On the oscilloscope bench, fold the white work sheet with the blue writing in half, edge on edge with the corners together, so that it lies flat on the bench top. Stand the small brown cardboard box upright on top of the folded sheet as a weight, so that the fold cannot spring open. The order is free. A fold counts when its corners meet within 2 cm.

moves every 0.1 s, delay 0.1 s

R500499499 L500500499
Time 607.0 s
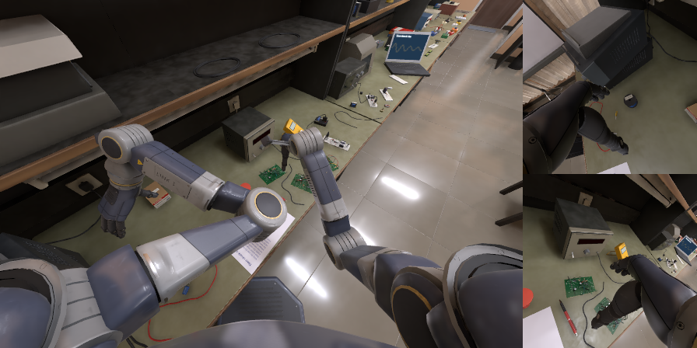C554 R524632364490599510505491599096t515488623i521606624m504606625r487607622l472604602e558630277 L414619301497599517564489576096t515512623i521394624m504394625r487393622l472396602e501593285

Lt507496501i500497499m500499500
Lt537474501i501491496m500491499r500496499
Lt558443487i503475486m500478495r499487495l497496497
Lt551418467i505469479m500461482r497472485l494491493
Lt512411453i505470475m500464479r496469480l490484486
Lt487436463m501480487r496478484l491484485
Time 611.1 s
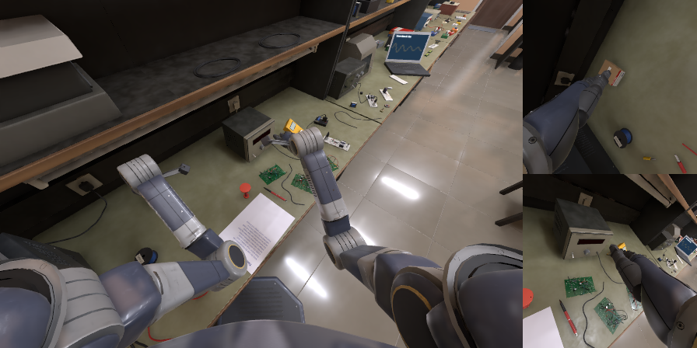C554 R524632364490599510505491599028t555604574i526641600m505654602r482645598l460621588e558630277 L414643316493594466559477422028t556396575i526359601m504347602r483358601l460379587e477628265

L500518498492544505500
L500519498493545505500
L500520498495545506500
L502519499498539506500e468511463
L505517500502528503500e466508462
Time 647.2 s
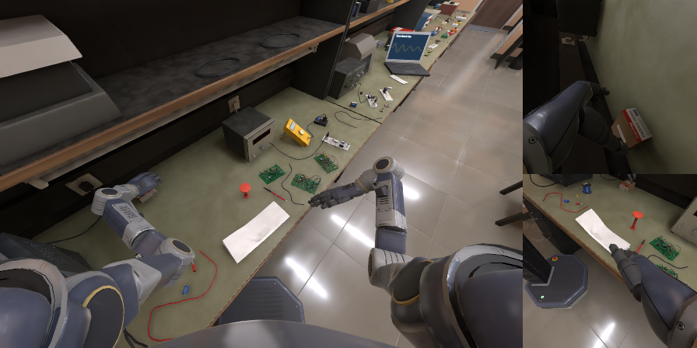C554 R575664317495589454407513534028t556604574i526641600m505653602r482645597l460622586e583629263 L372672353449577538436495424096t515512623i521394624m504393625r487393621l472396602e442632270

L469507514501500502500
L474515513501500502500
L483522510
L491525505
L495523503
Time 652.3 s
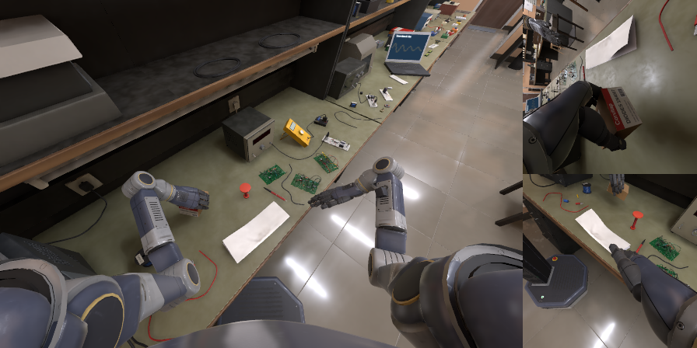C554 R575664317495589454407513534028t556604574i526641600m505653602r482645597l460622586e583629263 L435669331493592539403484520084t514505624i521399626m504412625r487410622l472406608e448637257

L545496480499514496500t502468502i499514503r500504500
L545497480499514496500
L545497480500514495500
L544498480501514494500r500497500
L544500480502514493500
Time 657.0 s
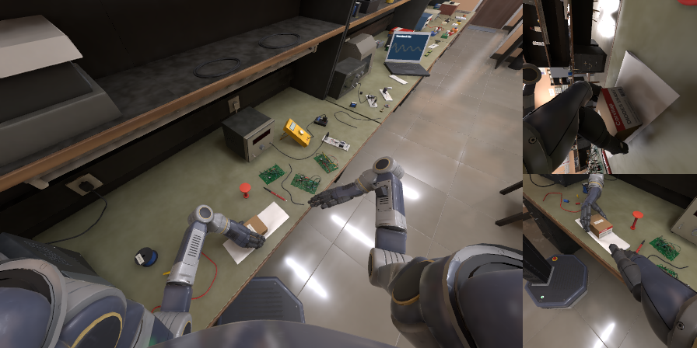C554 R575665317495589454407513534028t556604574i526641600m505653602r482645597l460622586e583629263 L491689307547576545435495576096t516510623i521395624m504394625r487394621l472396602e448638232

Li500499500
Li500501500
Li500502501
hold
hold
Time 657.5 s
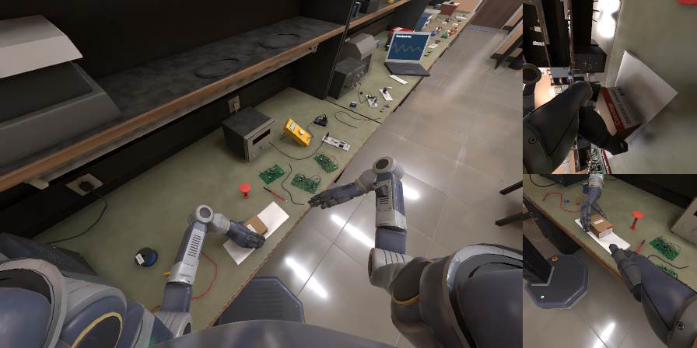C554 R575664317495589454407513534028t556604574i526641600m505653602r482645597l460622586e583629263 L491689307547576545435495576096t516509623i521393624m504394625r487394621l472396602e448638232

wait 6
Lt500499500
hold
hold
Li499501500
Lt499500500
hold
Lt499502501i500499500
Lt500503501
Lt500503500i501500500
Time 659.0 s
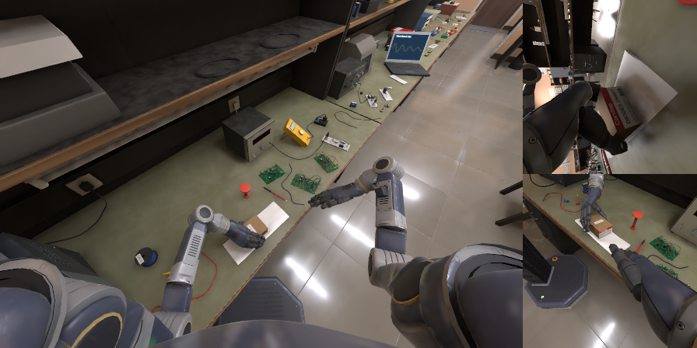C554 R575664317495589454407513534028t556604574i526641600m505653602r482645597l460622586e583629263 L491689307547576545435495576096t515509623i520394624m504394625r487394621l472396602e448638232

hold
hold
hold
hold
hold
hold
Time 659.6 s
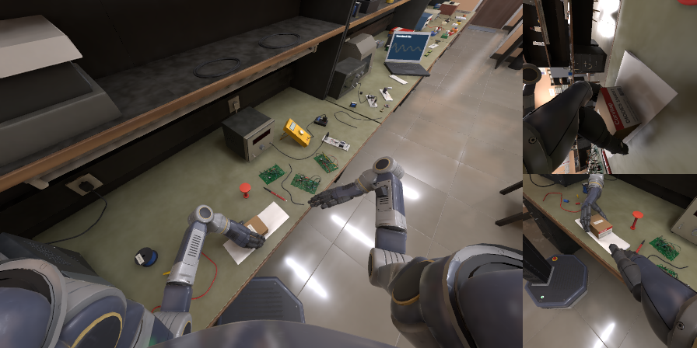C554 R575664317495589454407513534028t556604574i526641600m505653602r482645597l460622586e583629263 L491689307547576545435495576096t515512623i521394624m504394625r487394621l472396602e448638232

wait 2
L498492498
L495478495
L492468492
L491463491
L490460490
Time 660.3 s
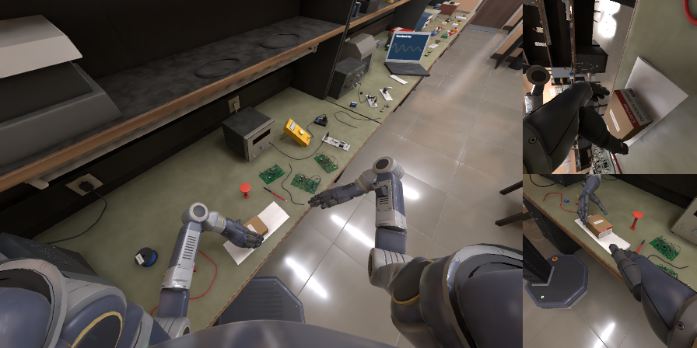C554 R575665317495589454407513534028t556604574i526641600m505653602r482645597l460622586e583629263 L489681305547576545435495576096t515512623i521394624m504394625r487394621l472396602e448638230

L489457489
L487454487
L486452486
L489463489
L495483495
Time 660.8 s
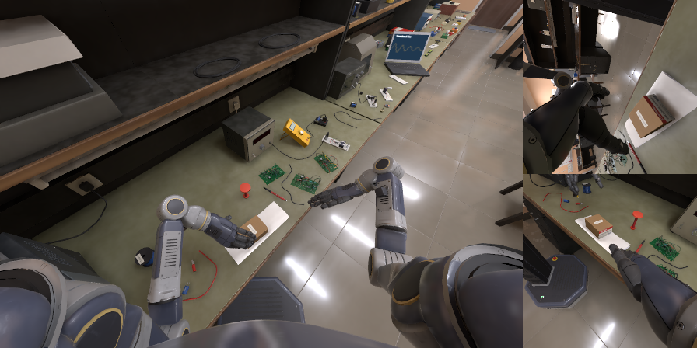C554 R575665317495589454407513534028t556604574i526641600m505653602r482645597l460622586e583629263 L482655299547576545435494576096t515512623i521394624m504394625r487394621l472396602e448638228

L499496499
hold
hold
hold
hold
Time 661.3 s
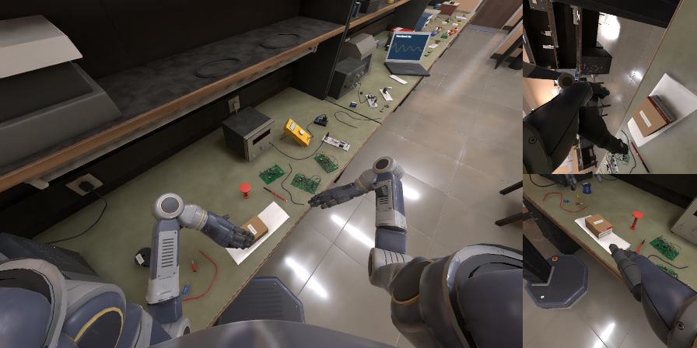C554 R575664317495589454407513534028t556604574i526641600m505653602r482645597l460622586e583629263 L481652298547576545435495576096t515512623i521394624m504394625r487394621l472396602e449638229

hold
hold
hold
hold
hold
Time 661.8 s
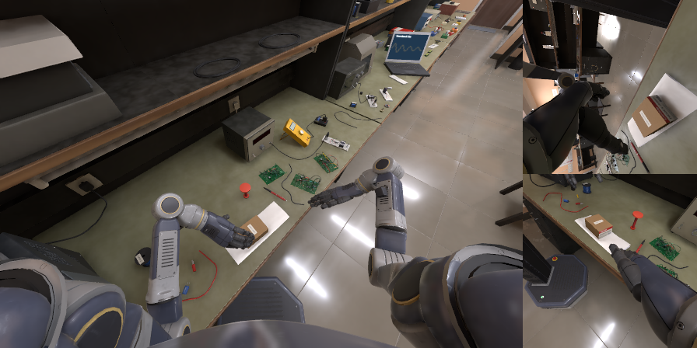C554 R575664317495589454407513534028t556604574i526641600m505653602r482645597l460622586e583629263 L481652298547576545435495576096t515512623i521394624m504394625r487394621l472396602e449638229

done
